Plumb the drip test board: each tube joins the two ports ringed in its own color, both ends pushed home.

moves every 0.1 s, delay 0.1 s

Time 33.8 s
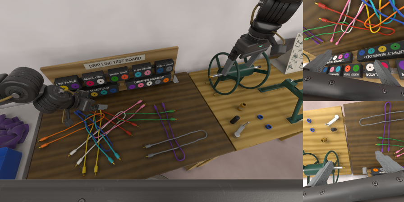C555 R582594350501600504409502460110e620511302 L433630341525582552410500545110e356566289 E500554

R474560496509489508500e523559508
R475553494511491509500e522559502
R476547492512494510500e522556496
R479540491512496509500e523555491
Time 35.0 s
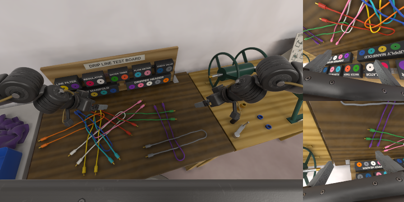C555 R565629342475586545411499453110e641563290 L433630341525582552410500545110e356566289 E500554

R502501495506504502500e508513487
R503500496504503501500
hold
R501500499501501500500
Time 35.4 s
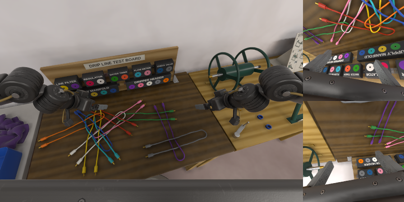C555 R566630340476582551410500457110e642566287 L433630341525582552410500545110e356566289 E500554

R500500500
hold
hold
L507505505500502500500
L515511511500504500500
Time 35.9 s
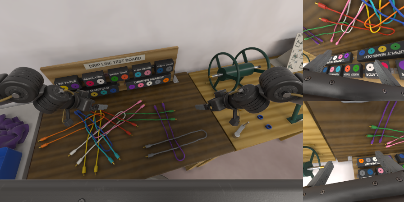C555 R566630340476582552409500458110e643566287 L433630341525582552411499545110e356566289 E500554

L526519519499507500500
L532524525500509499500
L537528528500511499500
L537528529500511500500
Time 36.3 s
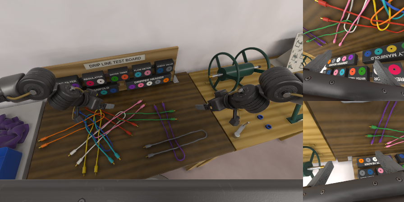C555 R566630340476582552409500458110e642566287 L443637349531582548415500553110e364574297 E500554

L537527528500511500500
L538527528500511500460
L537528527500511500460
L537527528500511500460
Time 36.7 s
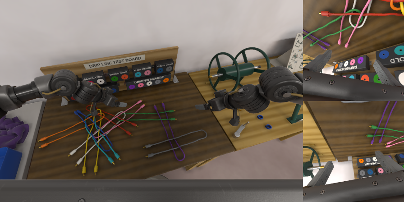C555 R566630340476582552409500458110e643566287 L456647359537582544423500564110e374580304 E500554

L537528528501511500460
L536528527501511499460
L529526522500509500460
L522523517500506500460
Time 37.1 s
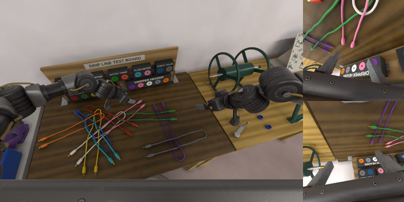C555 R566630340476582552409500458110e642566287 L470657369543582538433500574070e388587311 E500554

L513518511500503500460
L507515505500501500460
L502507502501500500470
hold
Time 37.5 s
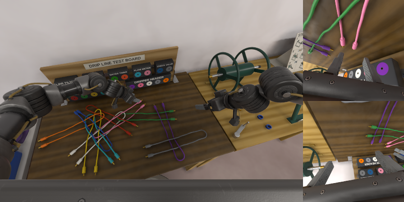C555 R566630340476582552409500458110e642566286 L477665374545582535438501578043e397591314 E500554

hold
hold
hold
L503512503500498500500e507503502
L506523505500496500500
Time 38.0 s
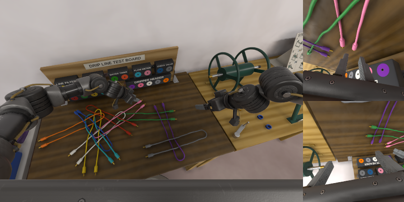C555 R566630340476582552409500458110e642566287 L477666374545582536438500578028e397592314 E500554

L508530506
L506529505500498500500
L504524504
L501517502500499500500
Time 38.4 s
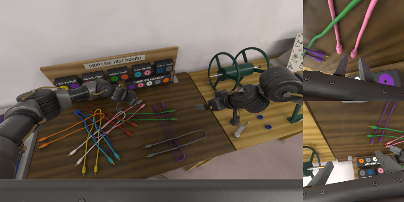C555 R566629340476582552409500458110e642566286 L479675376544582537435500576028e403596314 E500554

L501508501
hold
hold
hold
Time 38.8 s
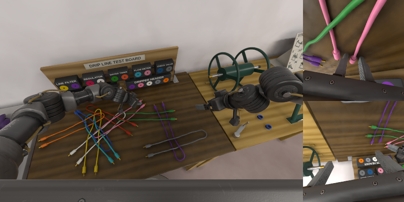C555 R566629340476582552409500458110e642566287 L480679377543582538434500575028e405598314 E500554

L500502499499500500472
L500501499
hold
hold
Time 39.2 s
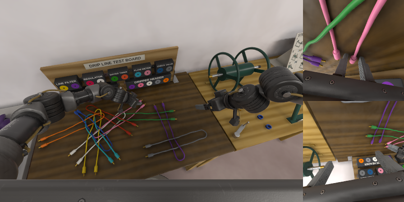C555 R566630340476582552409500458110e642566287 L480679377543582538434500575017e405598314 E500554

hold
hold
hold
hold
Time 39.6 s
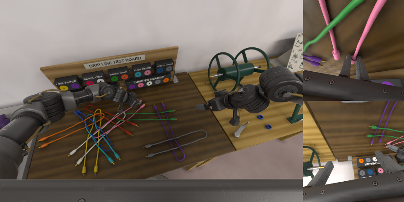C555 R566629340476582552409500458110e642566287 L480679377543582538434500575013e405598314 E500554

hold
L495492495
L490482490
L484465488
L485454487500499500500e469476498
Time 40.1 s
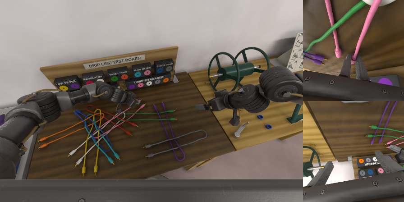C555 R566630340476582552409500458110e642566286 L477673374543582537434501575013e399596312 E500554

L493450497501494499500e480476503
L505454507501488499500e498481509
L514467515501483499500e511490511
L516478517501480499500
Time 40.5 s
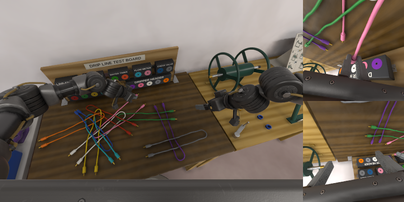C555 R567630340476582552409500458110e643566287 L476658374540581542427501568013e394589314 E500554

L514489516502480499500
L510494513502479500500
L507499509501480500500
L507501507501480500500
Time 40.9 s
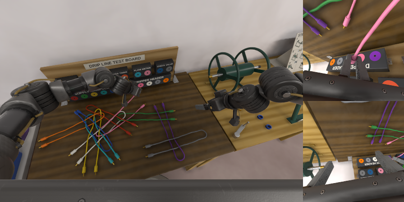C555 R567630340476582552409500458110e643566287 L481653380526580554410500543013e404590318 E500554

L506504507501480500500
L506503507501479500500
L505504507501479500500e530507504
L506503506501479500500e532506504
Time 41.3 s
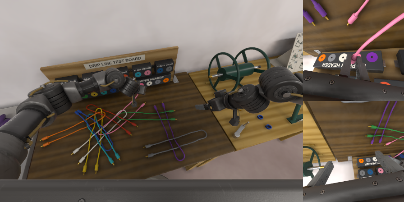C555 R566630340476582552409500458110e642566287 L483655382513580559402500521013e411593319 E500554

L505504507501480500500
L505504507500480500500
L504506508500480500500
L504509509501480500500
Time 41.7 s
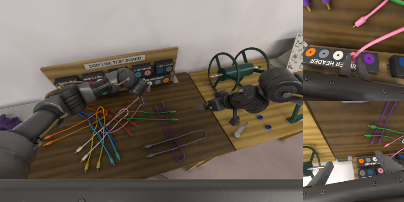C555 R566630340476582552409500458110e642566287 L485656385497579561400501494013e424596319 E500554

L501516513501484501500
L498521516500489500500
L496520514500495500500
L497515510
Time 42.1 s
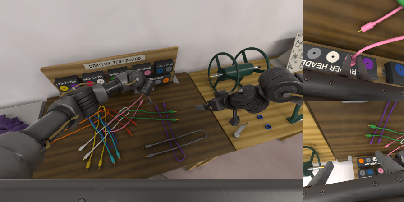C555 R566630340476582552409500458110e642566287 L484664391484579559403500475014e436597319 E500554

L499508505
hold
hold
hold
L500501504
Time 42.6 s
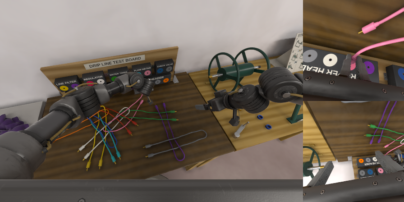C555 R566630340476582552409500458110e642566287 L484666392485579560403500475014e437597319 E500554

L499501508
L499501510
L498500509
L498500509
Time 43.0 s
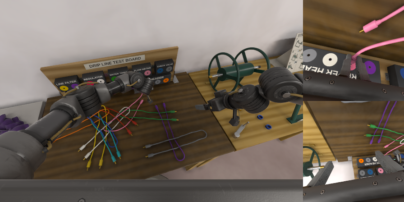C555 R567630340476582552409500458110e643566286 L484666394485579560403500475014e438596320 E500554

L498499509
L498499509
hold
L498500509
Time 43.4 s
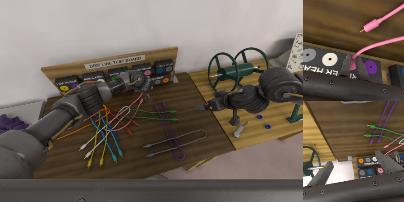C554 R566630341476582552409500458110e642566288 L484666396485580558403500475013e440596321 E500554

hold
hold
L500500503e498498502
L502499497e496500501
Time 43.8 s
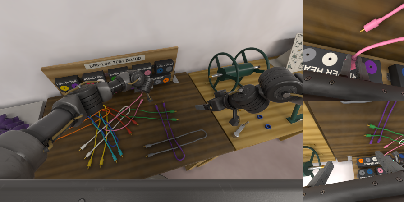C554 R566630341476582552409500458110e642566288 L484666396485580558403500475013e440596321 E500554

L503500496
hold
L500498501
L499499504
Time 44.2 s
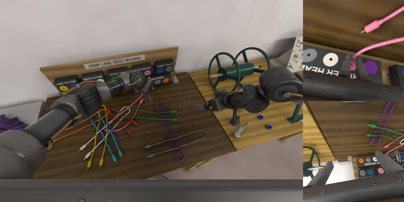C555 R566630340476582552409500458110e643566286 L485666394485579560403500475013e439595320 E500554

L498500508
L498500509
L498499508
hold
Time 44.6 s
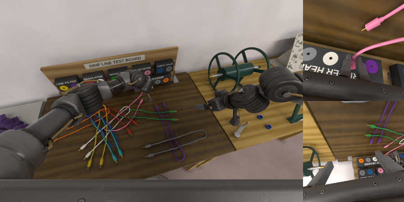C555 R566629340476582552409500458110e642566287 L484666397485579559403500475013e440594321 E500554

L499500503
hold
hold
L499500503501500500500
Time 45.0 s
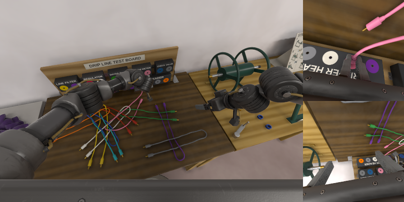C555 R566629340476582552409500458110e642566287 L484666397485579559403500475013e440594321 E500554

L498500505
L498500508502500500500
L497500510
L496500512502499501500
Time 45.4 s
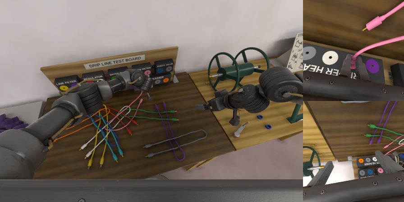C554 R566629340476582552409500458110e642566287 L484666398485579560403500475013e440594321 E500554

L496500514503499500500
L495501516
L495500515503500500500
hold
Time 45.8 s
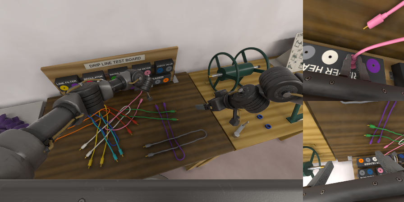C554 R566629341476582552409500458110e642566288 L483666400484578560403500475013e441594322 E500554

hold
L498500505
L500500500
L500499498
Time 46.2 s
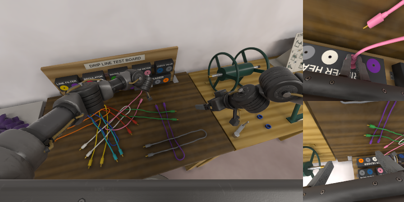C554 R566629340476582552409500458110e642566287 L483666399484578561403500475013e440594321 E500554

hold
hold
L500499499
hold
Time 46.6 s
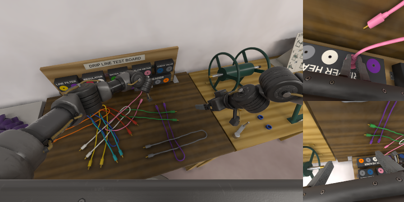C555 R566630340476582552409500458110e642566287 L483666399484577562403500475013e439595321 E500554

L500500500500500500500
hold
hold
hold
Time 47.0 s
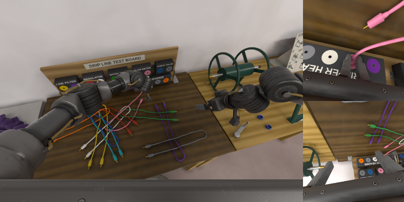C555 R566630340476582552409500458110e643566287 L483666399485577562403500476013e440595321 E500554

L500500499500500500515
L500499498500499500500
hold
hold
